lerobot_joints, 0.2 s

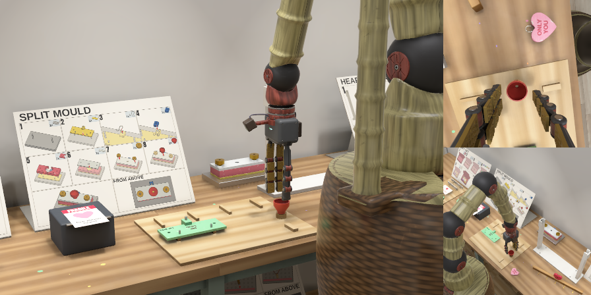R joints 2 10 45 107 1 18 103, 442 -14 85, -1 0 -100, -96 27 1, 53. Torso joints 262. Camera -741 958 604, 80 -54 -26, -56 -83 -1
{"j1.pos": 2.2, "j2.pos": 10.2, "j3.pos": 45.4, "j4.pos": 107.0, "j5.pos": 0.7, "j6.pos": 17.6, "j7.pos": 102.7, "grip.pos": 40, "t1.pos": 262.2}

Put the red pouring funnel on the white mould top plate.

{"j1.pos": 2.4, "j2.pos": 11.4, "j3.pos": 46.6, "j4.pos": 106.4, "j5.pos": 0.5, "j6.pos": 15.2, "j7.pos": 102.7, "grip.pos": 40, "t1.pos": 262.2}
